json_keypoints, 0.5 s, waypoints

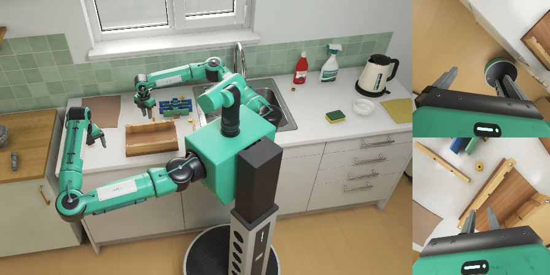R 653 58 130, 0 0 -100, -95 -31 0, 28. L 465 444 256, 0 0 -100, 0 -100 0, 110. Base. Camera -728 727 1408, 57 -44 -70, -63 -78 -2
{"right": {"points": [652.9, 58.3, 249.6, 675.2, 65.6, 129.5, 629.9, 50.9, 129.7]}, "left": {"points": [464.8, 443.7, 376.3, 465.1, 378.5, 256.4, 464.5, 508.5, 256.2]}, "base": [0.0, 0.0, 0.000]}

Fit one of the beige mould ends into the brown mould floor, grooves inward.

{"right": {"points": [742.2, -16.3, 245.2, 756.7, 2.2, 125.1, 728.5, -36.3, 125.2]}, "left": {"points": [465.1, 443.6, 376.2, 465.3, 378.5, 256.3, 464.7, 508.5, 256.2]}}
